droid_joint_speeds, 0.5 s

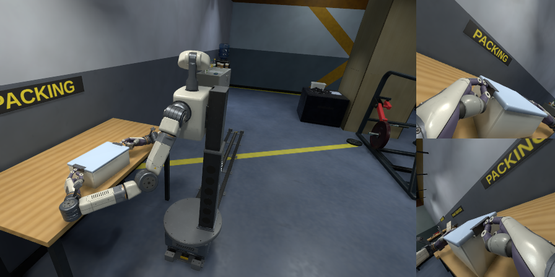R joints 17 26 -60 105 -18 -2 113, 423 121 76, -6 97 -23, 94 13 30, 0, tips 32 78 94, 31 103 123, 6 41 64, -10 37 59, -22 37 54. L joints 11 34 34 57 109 -99 -25, 458 450 78, 0 -97 -22, -95 7 -29, 0, tips 33 -78 94, 31 -105 123, 5 -40 64, -10 -38 59, -22 -38 54. Torso joints 664. Base. Camera -284 1180 767, 16 -88 -44, -97 -22 7

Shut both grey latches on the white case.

[0.00, 0.14, 0.03, 0.08, 0.05, 0.05, 0.02, 1.00, 0.000, 0.000, 0.000, -0.006, 0.012, -0.003, 0.000, 0.000, 0.000, 0.000, 0.000, 0.000, 0.000, 0.000, 0.000, 0.19, 0.12, -0.07, -0.32, -0.03, -0.09, -0.10, 1.00, 0.000, 0.000, 0.000, -0.004, -0.007, 0.000, 0.000, 0.000, 0.000, 0.000, 0.000, 0.000, 0.000, 0.000, 0.000, 0.000, 0.000, 0.000, 0.000]
